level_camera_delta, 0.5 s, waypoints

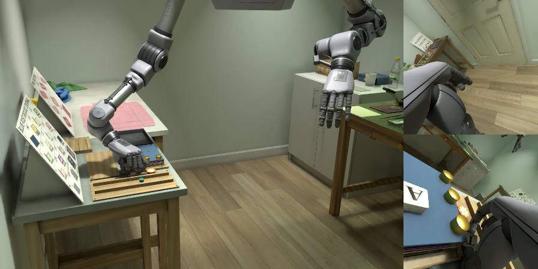R -236 595 1248, 16 96 -24, 92 -23 -31, 10, tips 15 27 108, 22 62 110, 5 44 69, -11 41 61, -27 39 55. L 368 329 1077, 0 100 0, 42 0 91, 96, tips 15 12 123, 26 -105 124, 5 -106 125, -16 -106 122, -40 -102 103. Base. Camera 595, 0 33 94, 100 0 0

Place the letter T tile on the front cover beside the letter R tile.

R500490501500500500490t501502499i500497499m500500500r500501499l500500500 L500500500 B500500500
